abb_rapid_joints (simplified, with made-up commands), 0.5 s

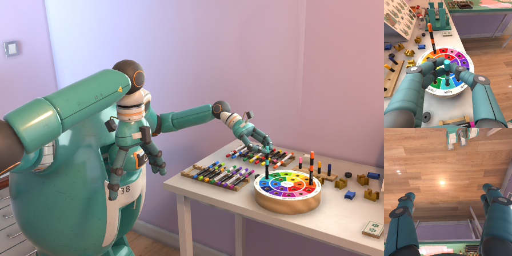R joints 107 77 -60 128 122 -99 0, 302 -189 334, 0 0 -100, 18 98 -1, 126, tips 0 -75 146, 12 74 147, -12 74 147. L joints -19 49 36 119 86 -51 60, 392 469 165, 84 -29 -47, -34 -94 -3, 4, tips 0 10 145, 12 -11 147, -12 -11 146. Torso joints 478. Base. Camera 829 -924 764, -44 84 -33, 89 45 -5
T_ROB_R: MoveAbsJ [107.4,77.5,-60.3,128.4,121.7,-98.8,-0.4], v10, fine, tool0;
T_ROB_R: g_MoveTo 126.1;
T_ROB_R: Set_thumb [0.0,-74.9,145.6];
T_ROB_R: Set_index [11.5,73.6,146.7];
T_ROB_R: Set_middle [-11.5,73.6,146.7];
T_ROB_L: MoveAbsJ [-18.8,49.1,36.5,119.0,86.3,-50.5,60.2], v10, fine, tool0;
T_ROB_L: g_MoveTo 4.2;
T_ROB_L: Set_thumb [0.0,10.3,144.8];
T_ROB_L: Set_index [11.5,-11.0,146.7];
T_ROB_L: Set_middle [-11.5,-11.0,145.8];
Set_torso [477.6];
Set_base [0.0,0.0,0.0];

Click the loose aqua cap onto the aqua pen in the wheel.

T_ROB_L: MoveAbsJ [-18.9,49.9,37.5,119.6,86.7,-51.0,61.4], v20, fine, tool0;
T_ROB_L: g_MoveTo 11.3;
T_ROB_L: Set_thumb [0.0,14.2,145.3];
T_ROB_L: Set_index [11.5,-15.2,147.1];
T_ROB_L: Set_middle [-11.5,-15.1,146.0];
